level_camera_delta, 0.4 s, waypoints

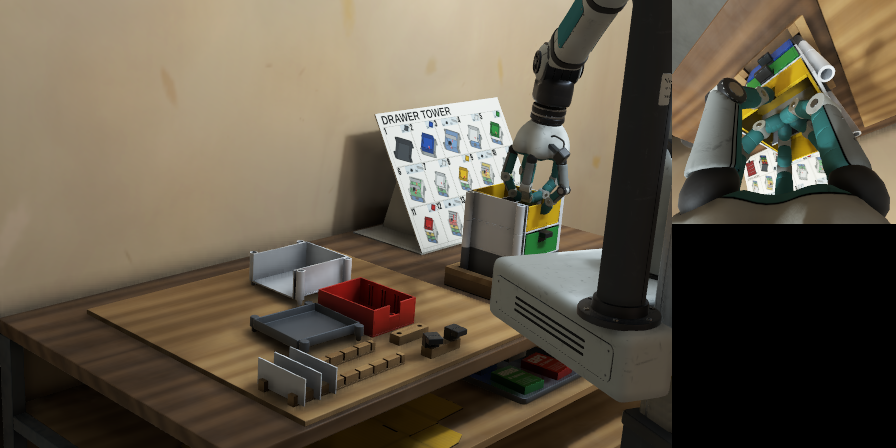R 374 473 1834, -8 99 8, -70 -12 70, 25, tips 0 -32 146, 6 -2 136, 8 12 141, -8 12 141, -6 -2 136. Base. Camera 1447, 1 28 96, 100 -5 0

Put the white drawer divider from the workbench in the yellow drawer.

R498481500501500500485t500515493i501500501m495492495r504492495l499500502 B500500500
